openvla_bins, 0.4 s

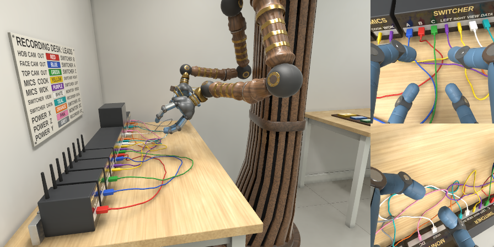R -27 -89 1438, -10 97 -22, -66 -23 -72, 33, tips 0 -27 163, 144 0 159, 0 26 163, -146 0 158. L -110 4 1073, -79 61 0, -49 -64 58, 70, tips 0 45 179, 45 0 179, 0 -45 179, -45 0 179. Base. Camera 436, -3 -97 -25

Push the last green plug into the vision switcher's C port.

128 128 128 128 128 128 43 128 128 128 128 128 128 128 128 128 128 128 128 149 115 128 129 128 132 91 128 128 128 128 128 128 128 128 128 128 128 128 128 128 128
